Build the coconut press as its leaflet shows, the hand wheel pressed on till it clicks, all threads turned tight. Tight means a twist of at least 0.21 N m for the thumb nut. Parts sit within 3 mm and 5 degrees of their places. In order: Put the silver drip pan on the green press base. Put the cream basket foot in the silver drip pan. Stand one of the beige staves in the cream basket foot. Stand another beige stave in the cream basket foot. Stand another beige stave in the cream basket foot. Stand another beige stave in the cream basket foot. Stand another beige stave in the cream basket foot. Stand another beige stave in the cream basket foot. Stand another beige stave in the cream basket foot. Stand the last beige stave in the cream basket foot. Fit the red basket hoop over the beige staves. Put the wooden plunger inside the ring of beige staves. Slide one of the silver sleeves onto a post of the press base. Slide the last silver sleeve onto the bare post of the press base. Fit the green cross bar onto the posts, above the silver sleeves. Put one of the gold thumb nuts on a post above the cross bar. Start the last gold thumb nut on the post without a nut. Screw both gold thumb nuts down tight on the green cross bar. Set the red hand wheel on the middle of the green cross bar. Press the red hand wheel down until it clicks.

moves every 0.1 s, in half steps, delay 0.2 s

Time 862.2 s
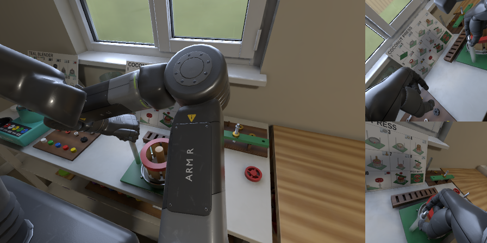C540 R449599349493597524592497539009t517529624i516561626m507545562r490543556l478542550e503536310 L393588367500600500429500429014t515474624i515433626m507457574r490460566l478461559e316575315

R536396521500502500500t499495501m500499507r500498506l500499504e519442451
R563426539t499498500m500500506r500499504l500499503
R592474557500502500500m500500506l500500506
R608506571m500499505r500498503l501499504
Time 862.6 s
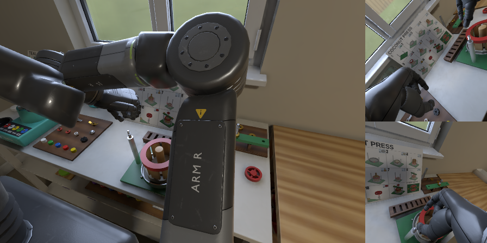C540 R459578355493597524592497539020t516523624i515571626m507545569r490541561l478540555e509526302 L393588366500600500429500429014t515474624i515433626m507457574r490460566l478461559e316575315

R614524574502502500500r500498503l501500504
R616524573502504500500m499499503r500499503
R614524574l500500501
R614526574502502502500r500501501
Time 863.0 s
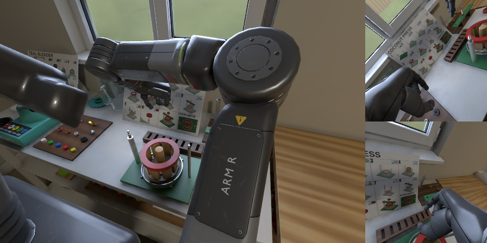C540 R480582369493597524593497537019t516523624i515571626m507543573r490539564l479539559e524532302 L393588367500600500429500429014t515474624i515433626m507457574r490460566l478461559e316575315

R614526574502504502500r500501501e540532500
R617524575r500501501e533536505
R617522575r500500501e528544512
R614526574502502500500r500500501e523552517
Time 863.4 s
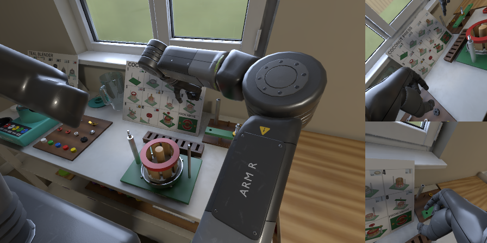C540 R504588385493597524594498535019t515523624i515571626m506543574r490540565l478539559e533540302 L393588366500600501429500429014t515474624i515433626m507457574r490460566l478461559e316575315

R610528572502504500500e509548521
R603526569
R578526551504502499500
R547530529
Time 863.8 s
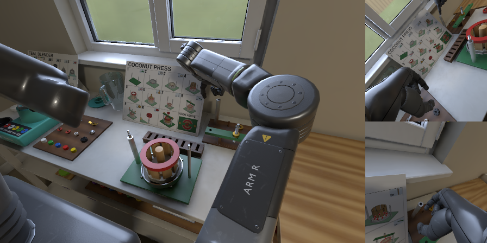C540 R530594402493597524594498533019t515523624i515571626m506543574r490540566l478539559e536550306 L393588367500600500429500429014t515474624i515433626m507457574r490460566l478461559e315575314

R520518513
hold
hold
hold
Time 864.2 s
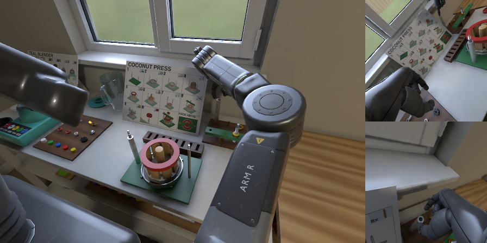C540 R534598405493597525594498533019t515523624i515571626m506543574r490540566l478539559e536553307 L393588366500600500429500429014t515474624i515433626m507457574r490460566l478461559e315575314

R500512498t500502501i500497500
R498526498t500504500i500494500
R500536498
R500532498t500505500i500494500
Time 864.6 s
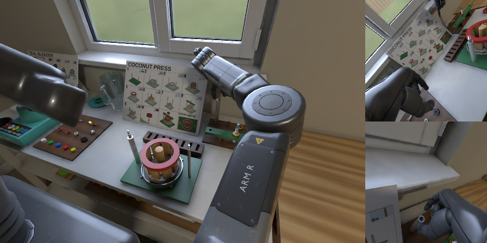C540 R533601405494597525594498533017t516524625i515569626m506543574r490540566l478539559e536555308 L393588366500600500429500429014t515474624i515433626m507457574r490460566l478461559e315575314

R502518498t499504500i500494500
Rt499504500i500494500
Rt499504500i500494500
Rt500504500i501493500
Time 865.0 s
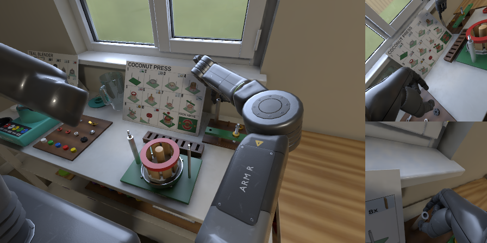C540 R533605405494596525594497533008t515529624i515562626m506543574r490540566l478539559e537557308 L393588366500600500429500429014t515474624i515433626m507457574r490460566l478461559e315575314

Rt501503499i501495498
Rt501510497i502489496m500500498r500501498l501500498
Rt502517494i503484493m501500497r500500497
R500494498t502518494l501500497
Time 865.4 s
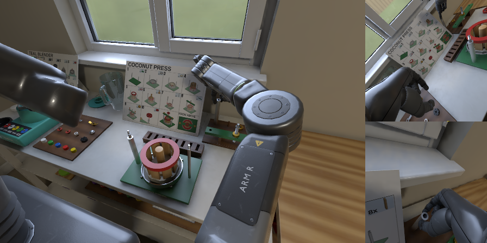C540 R533605405494596525594498533006t515529624i516559626m506543574r490540566l479539559e537557308 L393588366500600500429500429014t515474624i515433626m507457574r490460566l478461559e315575314

R499472496t502518495i502483494m500500497r500500497
R501442496t501509497i501491496m500500497r500500497l501500498
R500412488t500507498i501493497m500500497r500500497l500500498
R493396479t501506498i501493498m500500497r500500497l500500498
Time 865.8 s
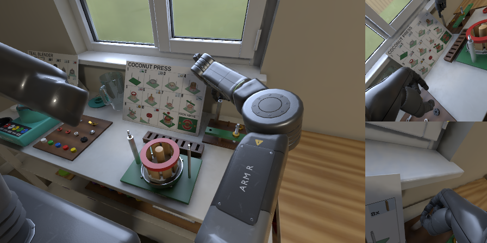C540 R533600405494596525594498533000t516539622i517550623m506543570r490540562l479539556e536554308 L393588367500600500429500429014t515474624i515433626m507457574r490460566l478461559e315575314

R481408452500498500500t500498502i499504503m500500505r500500505l500500504
R478442445498498500500t500499502l500500505
R488476463498498502500i500501502
Rt500503501i500498500
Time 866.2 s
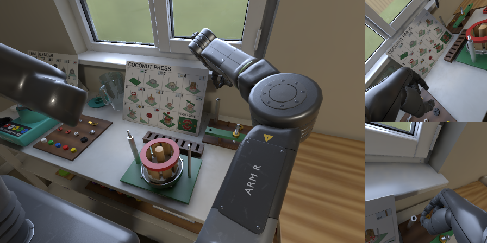C540 R530582397493597525594497534000t515538624i517553625m506543572r491540564l479539558e538545302 L393588366500600500429500429014t515474624i515433626m507457574r490460566l478461559e315575314

Rt500504501
Rt500504500
Rt500505498i501495498
Rt501508497i502490497m500500497r500500497l500500497
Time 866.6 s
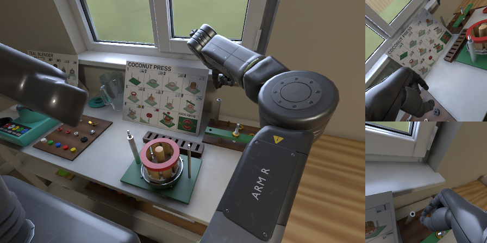C540 R529582396492597525594499534000t515540625i516553626m506543574r491540566l479539559e539545301 L393588367500600500429500429014t515474624i515433626m507457574r490460566l478461559e316575314

Rt500504498i501494498
Rm500500497
Rm500500497r499501498l500501498
R502504502t500503499i500497499
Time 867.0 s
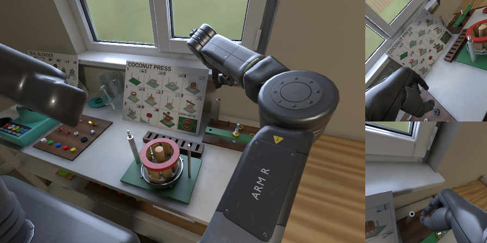C540 R529582396492597525594499534000t515540624i517551625m506544571r491540563l479539557e539545301 L393588366500600500429500429014t515474624i515433626m507457574r490460566l478461559e315575314

R507516509t500496500i499505501m500500501r499500500l501500500
R511534521t500486500i499515501m500500504r500500502l501499503 L502498498
R517554534502502498500t500483500i498520500m500500505
R518562538i499515499r500500502
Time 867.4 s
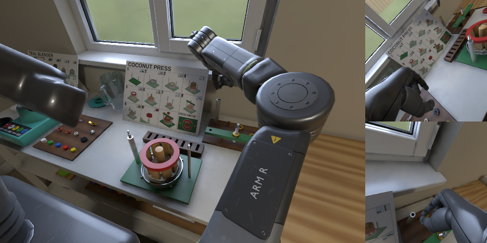C540 R530586399492597525594499534000t515536624i516556626m506543571r490540563l479540557e538547303 L393588366500600501429500429014t515474624i515433626m507457574r490460566l478461559e315575314

R514554526r500500502l500500502
R508534511
R504516501
R502502498
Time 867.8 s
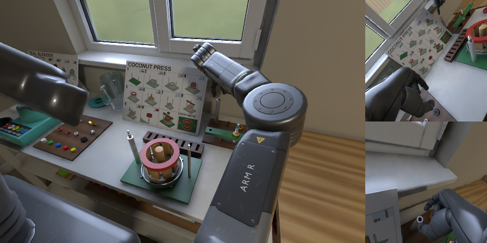C540 R533597405493597525594498534019t515523624i515571625m507544574r490540566l479539559e536554307 L393588367500600500429500429014t515474624i515433626m507457574r490460566l478461559e316575314

hold
hold
R500512498500502500500t500505500i500497500
R500526498
R500534498t500505500i500497500
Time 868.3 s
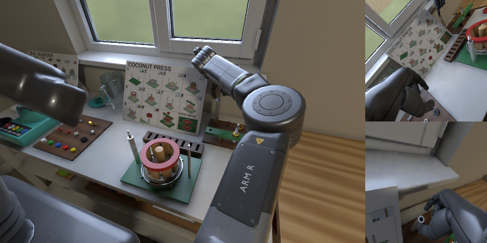C540 R533598405494596525594497533020t515522624i515571625m507544574r490540566l479539560e536554308 L393588366500600500429500429014t515474624i515433626m507457574r490460566l478461559e315575314

R502530498t500504500i500496500
R501518496t500504500
Rt500504500i500496500
Rt500504500i500496500
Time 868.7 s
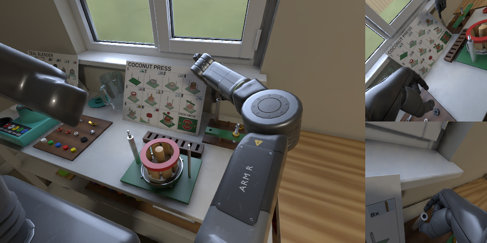C540 R533605405494597525594497533012t515528624i515567625m507544574r490540566l479539560e537557308 L393588367500600500429500429014t515474624i515433626m507457574r490460566l478461559e315575314

Rt500504500
Rt500504500i500496500
Rt500502499i500497499
Rt500508497i501491497m500500498r500500498l500500498
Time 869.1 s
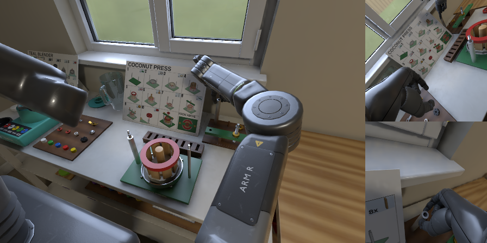C540 R533605405494597525594497533006t515532625i515563625m507544574r490540566l479539560e537557308 L393588366500600500429500429014t515474624i515433626m507457574r490460566l478461559e315575314

Rt501515495i502485495m500500497r500500497
Rt502516495m500500497l501500497
Rt502516495i502486495m500500497r500500497l501501497
R502494498i503486495m500500497r500500497
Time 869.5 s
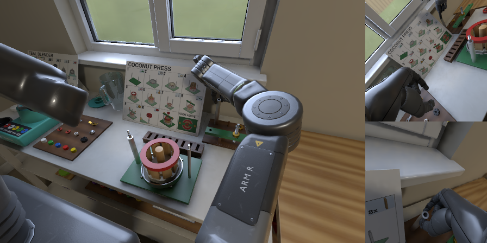C540 R533605405494597525594497533004t514533624i515561625m507544572r490540563l479539558e537557308 L393588367500600500429500429014t515474624i515433626m507457574r490460566l478461559e315575314

R502478498t503516495m500500497l501500498
R501456496m500500497r500500497l500500498
R499428494
R496410488i501485495m500500497r500501497l500500498
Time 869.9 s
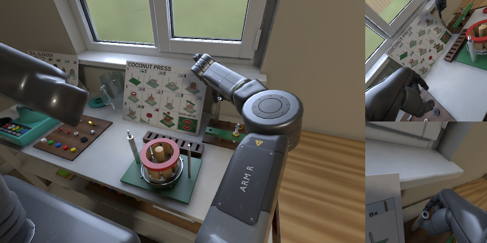C540 R533600405494597525594497533003t514534624i517561625m507544568r490540560l479540554e537555308 L393588367500600500429500429014t515474624i515433626m507457574r490460566l478461559e315575314

R487416470498498502500
R478436445m500500497r500501498l500501498
R467442418498498502500
R460438399499496504500
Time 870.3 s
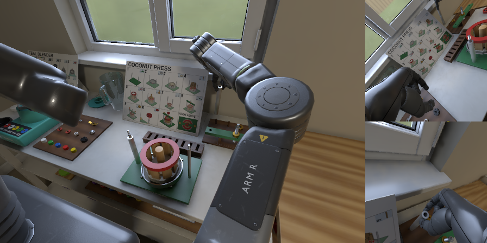C540 R530585399493597525594498533004t515534624i515561625m507544565r490541557l479540552e537547304 L393588367500600500429500429014t515474624i515433626m507457574r490460566l478461559e315575314

R455434387499494504500m500501498r500501499l500501499
R452432382497494505500
R450430380497496505500e523456436
R450432382497496507500e515456439
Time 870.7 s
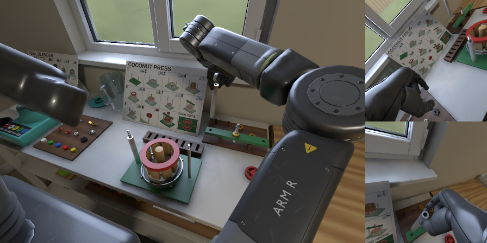C540 R521572377490597524593501537004t515534624i515561625m507545563r490542556l478542551e546538290 L393588366500600500429500429014t515474624i515433626m507457574r490460566l478461559e315575314

R450430382497494507500e511460440
R452430382497494505500e506462445
R455436387495496505500e501466451
R458440397497496505500e497470456
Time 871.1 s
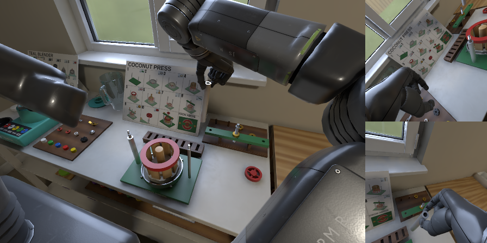C540 R510558353486596523592504540004t515534624i515561625m507545562r490542556l478542551e549529277 L393588366500600500429500429014t515474624i515433626m507457574r490460566l478461559e316575314

R468458420497496505500e497478466
R477476443
R486510462
R490542475
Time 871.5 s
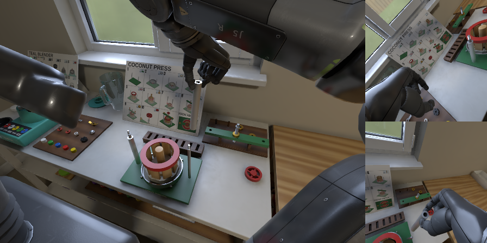C540 R502549335483596521591507542004t515534624i515561625m507545562r490542556l478542551e548524269 L393588366500600500429500429014t515474624i515433626m507457574r490460566l478461559e316575314

R496554486
R499546494
R501526496
hold
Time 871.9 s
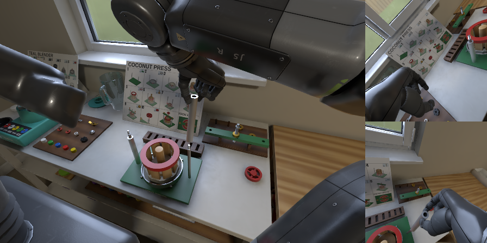C540 R501560333483596520590507542004t515534624i515561625m507545562r490542556l478542551e551527270 L393588367500600500429500429014t515474624i515433626m507457574r490460566l478461559e316575314

hold
R502498498
Rt504515495r499501500
R500502498500502500500
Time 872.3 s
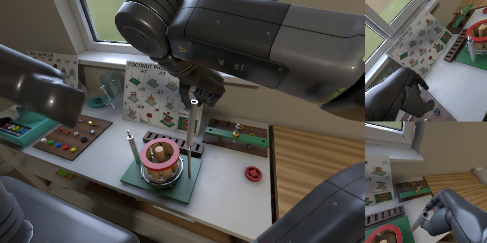C540 R501560333483596520590507542004t515534624i515561625m507545562r490542556l478542551e551528270 L393588366500600500429500429014t515474624i515433626m507457574r490460566l478461559e316575314

R500504498502504500500
R499506496502504500500
R499508496
R502510498
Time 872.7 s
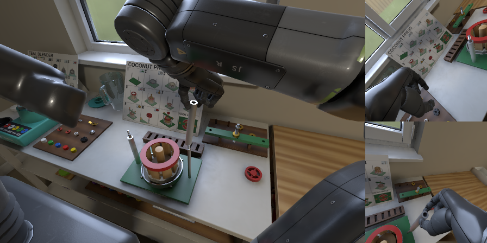C540 R501561333483596522591507540004t516534624i515561625m507545562r490543556l478542551e551528270 L393588366500600500429500429014t515474624i515433626m507457574r490460566l478461559e316575314

R504510499
R504510499
R504510497
R501508496
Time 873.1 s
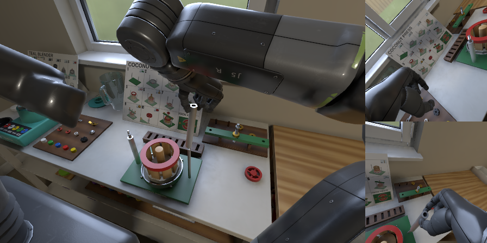C540 R501564333483596522591507540004t516534624i515561625m507545562r490543556l478542551e552529271 L393588366500600500429500429014t515474624i515433626m507457574r490460566l478461559e316575314

R501508496
R502510498
R500510498
R495508495502500498500
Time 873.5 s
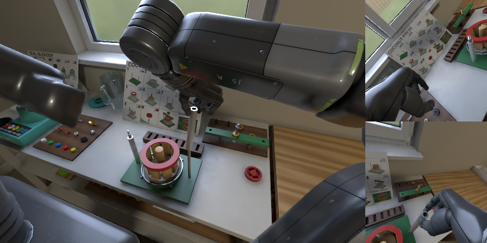C540 R502566333483596522591507540004t516534624i515561625m507545562r490543556l478542551e552529271 L393588366500600500429500429014t515474624i515433626m507457574r490460566l478461559e316575314

R493506493503500495500
R493504495503500495500e492490499
R497500496
Rt501516495
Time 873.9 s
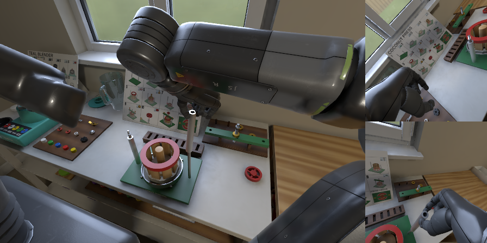C540 R500568332486596523592504540004t516534624i515561625m507545562r490543556l478542551e551529271 L393588366500600500429500429014t515474624i515433626m507457574r490460566l478461559e316575314

hold
hold
R493508493503500493500
R486520488506502487500
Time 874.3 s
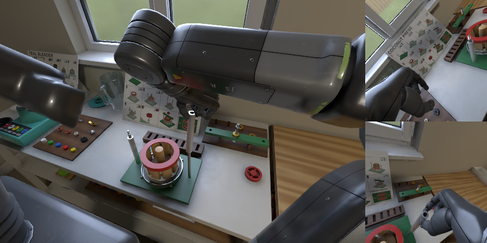C540 R500568332486596523592503540004t515534624i515561625m507545562r490543556l478542551e551528271 L393588366500600500429500429014t515474624i515433626m507457574r490460566l478461559e316575314

R488540490
R495558495501500496500
R502582498
R502598498e505528532
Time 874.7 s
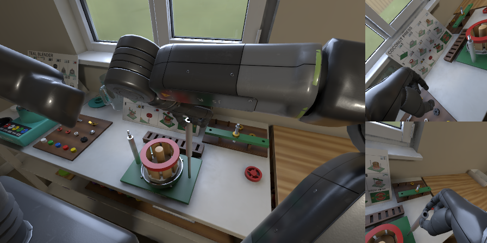C540 R498579331493596526592497539004t515534624i515561625m507545562r490543556l478542551e549528275 L393588366500600500429500429014t515474624i515433626m507457574r490460566l478461559e316575314

R502602498e501530536
R500594498e500530538
R501574496
R501552496
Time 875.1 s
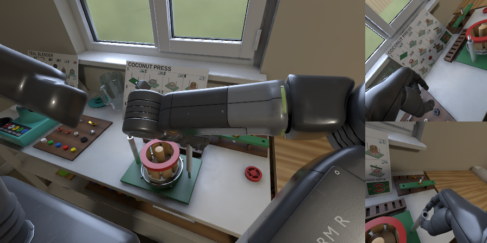C540 R498597331492596526592497540004t515534624i515561625m507545562r490543556l478542551e550535282 L393588367500600501429500429014t515474624i515433626m507457574r490460566l478461559e316575314

R502526498
hold
hold
hold
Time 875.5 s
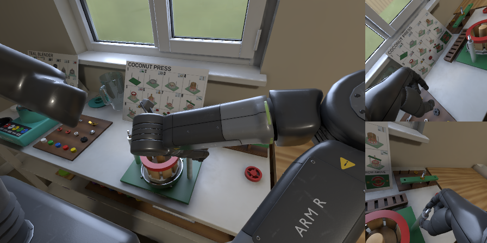C540 R498605331492596526592496539004t515534624i515561625m507545562r490543556l478542551e550538286 L393588366500600500429500429014t515474624i515433626m507457574r490460566l478461559e316575314

Rt502512496i502489496
R502498498t501504499i501496499
Rt500499500i500501500
R502492498t500499500i500501500
R502466498t500498500i500502500
R502438498t500498500i500502500
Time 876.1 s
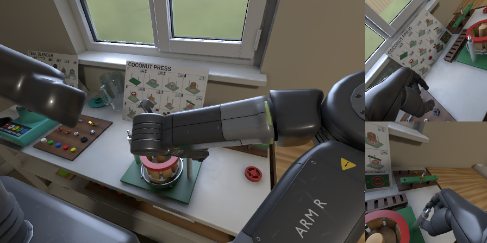C540 R498604331492596525592497540007t515531624i516563625m507545562r490543556l478542551e550538285 L393588367500600500429500429014t515474624i515433626m507457574r490460566l478461559e316575314

R502422498t500494500i499506500m500499502r500499501l500499501
R501428496t500492500i499507500m500499506r500500503
R500454498m500499509r500499504l501498505e497480480
Rt500496500m500499507r501497504l501499503
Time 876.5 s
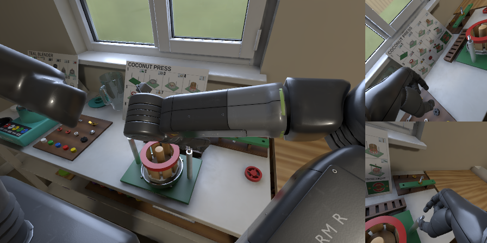C540 R498590331492596526592497539014t515526624i515568625m507544564r490542557l478541552e550533280 L393588366500600501429500429014t515474624i515433626m507457574r490460566l478461559e316575314

Ri500501500m499500503r500498506l501499503
R502498498m499500502r500499505l501498503
Rm500500502r500500501l500500502
Rt500496501i501505501m500500506
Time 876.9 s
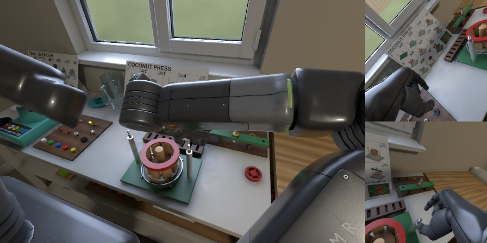C540 R498589331492596526592497540019t515523624i515571625m506543571r490540564l479539556e550531279 L393588367500600500429500429014t515474624i515433626m507457574r490460566l478461559e316575314

Rt500486502i502515502m499505524r500500499l500501501
Rt500474501i505526501m498527545r500500501
Rt500471498i505525499m497549546r500500502l500500502
Rt501479497i506519497m501557528r500500502
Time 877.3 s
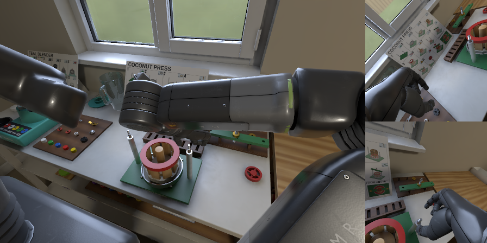C540 R498588331492596526592497539043t515509627i517587627m505548598r490540563l478539558e550531278 L393588366500600500429500429014t515474624i515433626m507457574r490460566l478461559e316575314

Ri505510497m502536507r500500502
Rm502519500l501500501
hold
Ri500503499
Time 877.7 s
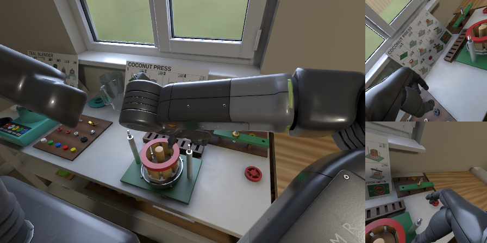C540 R498588331492596526592497539096t516489623i523603625m506602625r490540566l478539559e550531278 L393588366500600500429500429014t515474624i515433626m507457574r490460566l478461559e316575314

hold
hold
hold
hold
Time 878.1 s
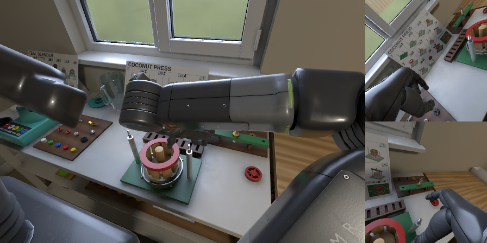C540 R498588331492596526592497539096t516488623i523605625m506606626r490540566l479539560e550531278 L393588366500600500429500429014t515474624i515433626m507457574r490460566l478461559e316575314

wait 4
R513488508498494500500t499509502i500495501m500496500
R529480520496488499500t499514502i500489501m500490500
R553488541493476497500t500515501i500489500m500489500
R571502558491466495500t500510500m500489500
R583514566491462493500t500501499i500494499m500490500e552552468
